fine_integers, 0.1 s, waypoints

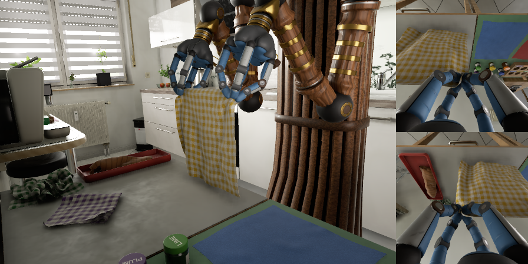R 526 -104 1038, 50 -1 -87, 61 71 35, 7, tips 0 -14 177, 12 0 175, -1 12 175, -9 -1 173. L 527 136 1039, 50 0 -87, -61 71 -35, 5, tips 0 12 176, 12 0 176, -1 -12 175, -9 1 173. Base. Camera 1007 630 1100, -58 -79 -22, -80 60 -5
52576,-10431,103837,10090,24475,2601,678,0,-1427,17674,1198,7,17501,-136,1212,17541,-860,-52,17324,52746,13646,103888,-10131,24465,-2706,471,0,1210,17635,1233,-49,17614,-150,-1221,17536,-861,52,17330,0,0,0

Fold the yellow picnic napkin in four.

53232,-10371,103386,10091,24452,2613,0,0,-703,17227,156,10,16906,-26,204,16894,-180,-44,16927,53399,13641,103362,-10132,24467,-2706,0,0,469,17236,4,-4,16895,4,-246,16895,-154,-8,16910,20,12,-4
